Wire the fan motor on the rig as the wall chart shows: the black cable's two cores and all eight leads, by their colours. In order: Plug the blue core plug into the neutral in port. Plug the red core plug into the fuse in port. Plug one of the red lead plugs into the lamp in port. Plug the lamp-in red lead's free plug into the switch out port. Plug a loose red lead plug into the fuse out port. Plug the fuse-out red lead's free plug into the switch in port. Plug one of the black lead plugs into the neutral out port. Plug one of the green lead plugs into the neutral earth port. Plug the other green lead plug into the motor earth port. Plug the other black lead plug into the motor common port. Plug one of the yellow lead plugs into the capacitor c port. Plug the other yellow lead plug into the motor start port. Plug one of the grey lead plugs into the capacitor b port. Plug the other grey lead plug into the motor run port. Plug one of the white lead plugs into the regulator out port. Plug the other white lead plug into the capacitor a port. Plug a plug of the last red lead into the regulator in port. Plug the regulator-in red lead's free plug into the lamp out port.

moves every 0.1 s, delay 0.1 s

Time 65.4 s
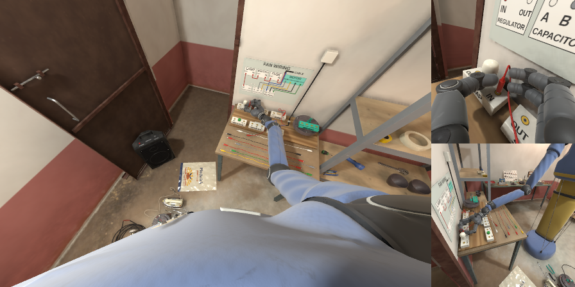C557 R576715493467516593591477535017t500480659i515519660m485519660e577669310

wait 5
Rt500505500i500495500m500495500
hold
Ri500495500
Rt500498500i500495500m500495500
Ri500494500
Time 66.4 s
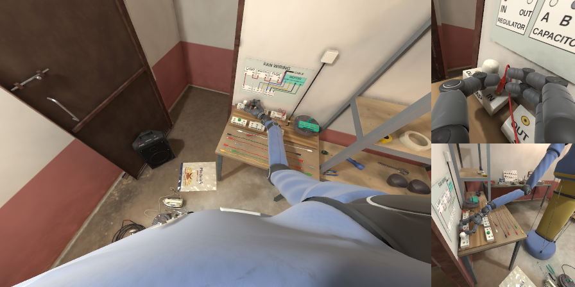C557 R576715493467516593591477535008t500484659i515515661m485514660e577669310

R499498498i500494499m500495500
Ri500494499m500495500
Ri500494499m500495500
R499498499i500494499m500501500
Ri500494499
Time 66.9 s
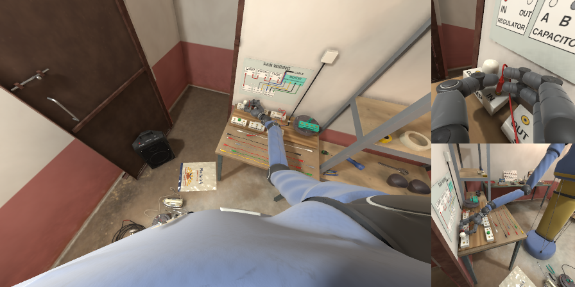C557 R576715493467516593591477535006t500480659i515508661m485509661e577669310

Rt500506497i500496497m500496498
Rt500513493i500492494m500490495
Rt500516492i500489493m500487494
hold
R499498499i500490494
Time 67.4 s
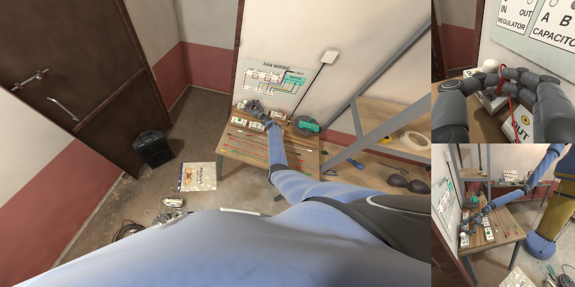C557 R576715492467516593591477536001t500484658i515506660m485509660e577669310

R499499499t500514492i500489493m500487493
R499502499m500486493
R499505499t500515492
R499509498t500516490i500487492m500485492
R499512498t500518489i500486491m500483491
R499513498i500485491
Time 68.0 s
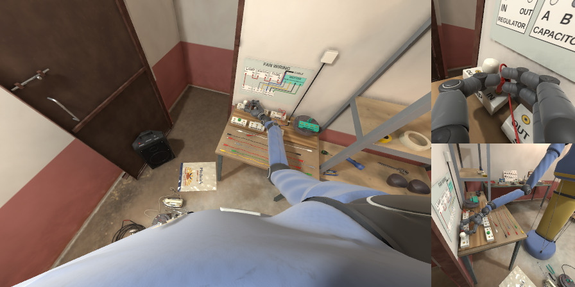C557 R576717493468515593591476535000t500485658i515506660m485509660e577669311

R499509498
R499505498t500516490i500486491m500484491
R498500499t500514492i500488492m500485492
R498497499t500512494i500489494m500487494
Rt500510495i500491495m500489495
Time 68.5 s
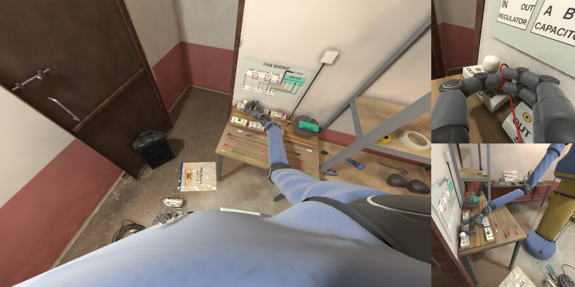C557 R576717493468516593591477536000t500485658i515506660m485509660e577669311

Rt500508496i500493496m500491496
Rt500505498i500495497m500493497
Rt500503499i500496498m500494498
hold
hold
Rt500503498i500497497m500496498
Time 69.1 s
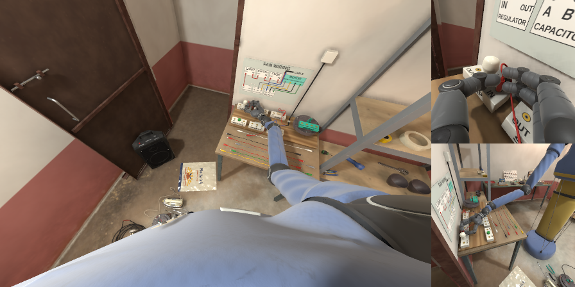C557 R576717492467516593591477535002t500484659i515507662m485509661e577669310

Rt500499499i500504498m500503499
Rt500495500i500511498m500510499
Rt500494501i500512499m500511499
Rt500495501i500510500m500510500
Rt500498500i500505500m500505500
hold
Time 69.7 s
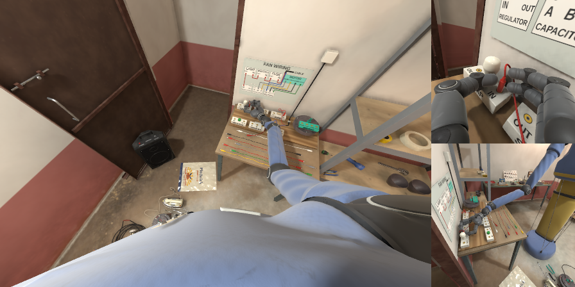C557 R576717492467516593591477536020t500478659i515520660m485520660e577669310

hold
R501497496
R502496491
R505493484
R507489476
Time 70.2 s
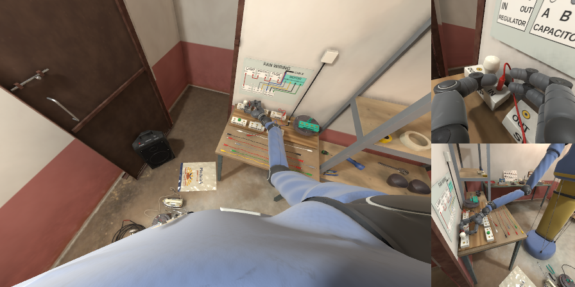C557 R577716489467516593590477536021t500478659i515521660m485521660e577671306

R508484473
R507478473
R503473473494503504500
R501472471483509509500
R498473469477514513500
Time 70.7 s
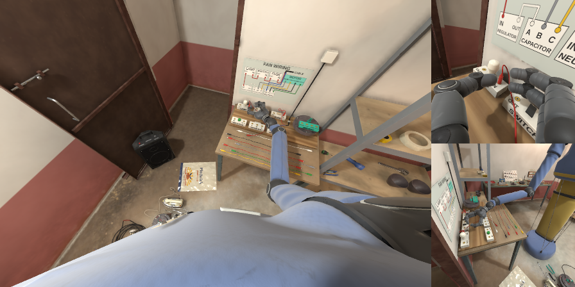C557 R580706475472525593594486532021t500478659i515521660m485521660e572680289

R497476467475516514500
R496481467476518515500
R496485467476519515500
R493488467477520515500
R492490466477521514500
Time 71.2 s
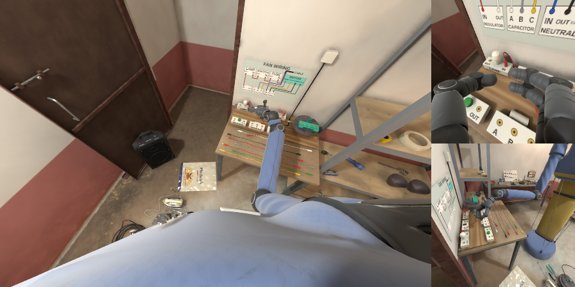C557 R580698457488557582598521500021t500478659i515521660m485521660e552683282

R491494466478521514500e472498501
R491497468479522514500
R491501469479523513500
R491503469479524513500
R491506470480525512500
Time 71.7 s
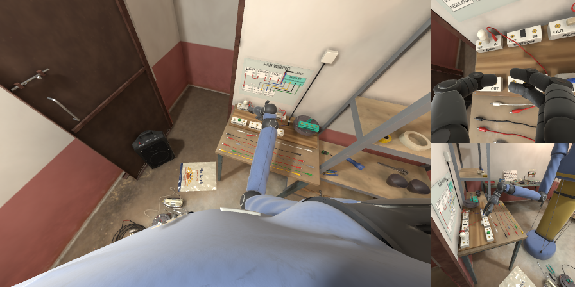C557 R576699440498581559580536453021t500478659i515521660m485521660e544683281

R491510472481525511500
R492514474481526511500
R492516476481526511500
R493518479481527510500
R493521481482527509500
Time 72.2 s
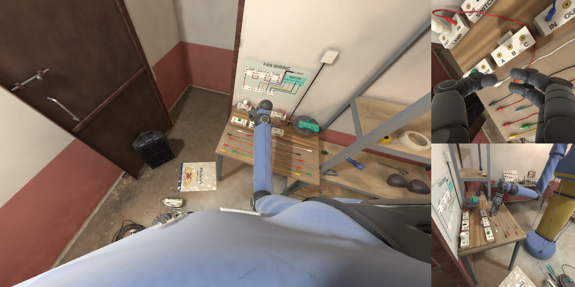C557 R572707426500595530541528413021t500478659i515521660m485521660e558683283

R495524484482527508500
R495526486482527508500e504493521
R496526490484525507500e500493520
R497526492488520505500e501494518
R498521496492513503500
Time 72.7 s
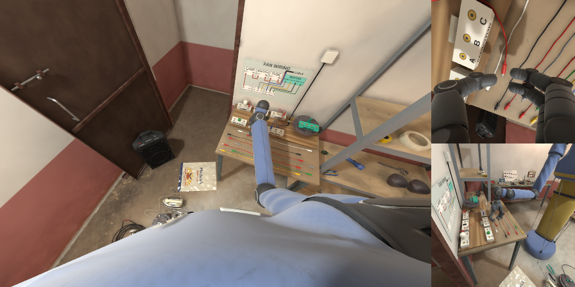C557 R570721419494600504495504400021t500478659i515521660m485521660e561680290

R499518497
R499511498
R499504498
hold
hold
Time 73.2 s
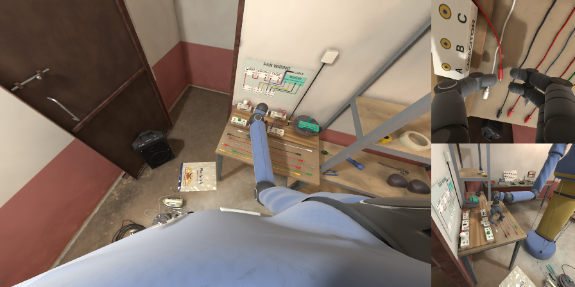C557 R569727419492600501490500400021t500478659i515521660m485521660e560680291

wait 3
R500505502504500499500t500504500i500496500m500496500
R501512503507499499500t500504499i500498499m500498499e489502494
R500515502506499499500t500509496i500494497m500494497e489502496
R500512500t500502499i500498499m500498499
R499509499t500506497i500494498m500494498
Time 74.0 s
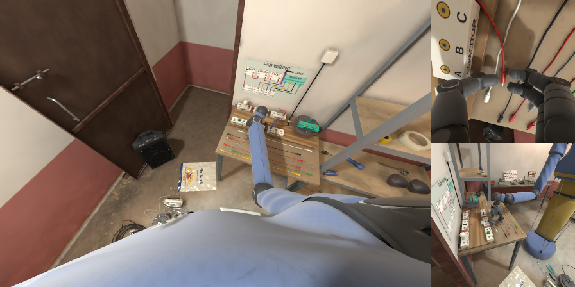C557 R570732420493599508491507401011t500484656i515517658m485517658e557681289

R499507499t500497502i500500502m500500502
Rt500502500i500498500m500498500
R499500499t500496503i500502502m500502502
hold
hold
